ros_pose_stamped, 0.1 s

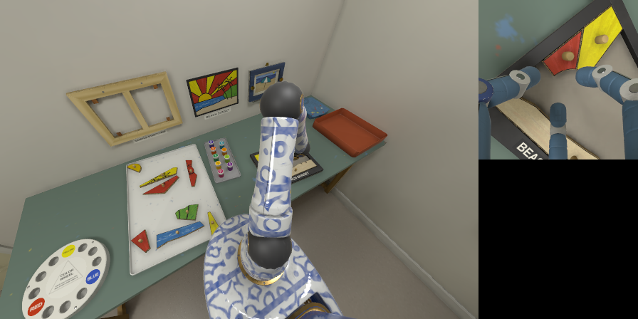R 393 -295 94, 43 8 -90, 33 -94 8, 40, tips 0 -28 147, 24 14 147, -24 14 147. Base. Head -29 51. Camera 7 114 801, 55 -31 -78, -48 -87 0
pose: {position: {x: 0.3930, y: -0.2953, z: 0.0942}, orientation: {x: -0.959, y: -0.171, z: -0.226, w: 0.001}}
gripper: {position: 0.0396}
thumb: {thumb_x: 0.0000, thumb_y: -0.0280, thumb_z: 0.1467}
index: {index_x: 0.0239, index_y: 0.0140, index_z: 0.1466}
middle: {middle_x: -0.0241, middle_y: 0.0138, middle_z: 0.1468}
base: {forward: 0.0000, left: 0.0000, turn_left: 0.000}
head: {pan: -0.506, tilt: 0.888}

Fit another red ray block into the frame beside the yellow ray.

pose: {position: {x: 0.4126, y: -0.2460, z: 0.0943}, orientation: {x: -0.952, y: -0.177, z: -0.249, w: 0.012}}
gripper: {position: 0.0400}
thumb: {thumb_x: 0.0000, thumb_y: -0.0286, thumb_z: 0.1467}
index: {index_x: 0.0247, index_y: 0.0135, index_z: 0.1465}
middle: {middle_x: -0.0243, middle_y: 0.0140, middle_z: 0.1469}
base: {forward: 0.0001, left: -0.0001, turn_left: 0.000}
